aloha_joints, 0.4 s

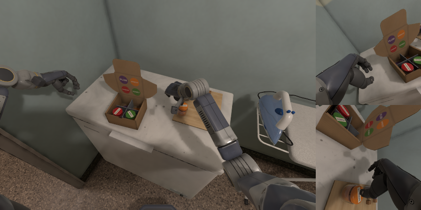R joints 13 38 -36 80 21 -67 -30, 619 -86 106, 30 -22 -93, 66 75 4, 43, tips 15 7 125, 15 87 125, 6 43 74, -10 40 66, -21 39 59. L joints 67 64 -61 74 83 -65 -21, 584 376 207, 14 -25 -96, -94 27 -21, 17, tips 15 -31 124, 24 -63 126, 6 -63 125, -10 -40 66, -22 -39 59. Torso joints 651. Base. Head 0 49. Camera 111 2 659, 65 0 -76, 0 -100 0
[1.172, 1.111, -1.060, 1.291, 1.456, -1.139, -0.370, 0.18, 0.015, -0.031, 0.124, 0.024, -0.063, 0.126, 0.006, -0.063, 0.125, -0.010, -0.040, 0.066, -0.022, -0.039, 0.059, 0.233, 0.665, -0.637, 1.403, 0.373, -1.162, -0.520, 0.45, 0.015, 0.007, 0.125, 0.015, 0.087, 0.125, 0.006, 0.043, 0.074, -0.010, 0.040, 0.066, -0.021, 0.039, 0.059, 0.651, 0.000, 0.000, 0.000, 0.001, 0.863]

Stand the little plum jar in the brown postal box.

[1.173, 1.111, -1.060, 1.292, 1.457, -1.140, -0.370, 0.18, 0.015, -0.030, 0.124, 0.023, -0.063, 0.126, 0.007, -0.063, 0.126, -0.010, -0.040, 0.065, -0.021, -0.039, 0.059, 0.302, 0.799, -0.633, 1.144, 0.537, -0.971, -0.910, 0.45, 0.015, 0.007, 0.125, 0.015, 0.087, 0.125, 0.006, 0.043, 0.075, -0.010, 0.040, 0.066, -0.021, 0.039, 0.059, 0.651, 0.000, 0.000, 0.000, 0.002, 0.861]
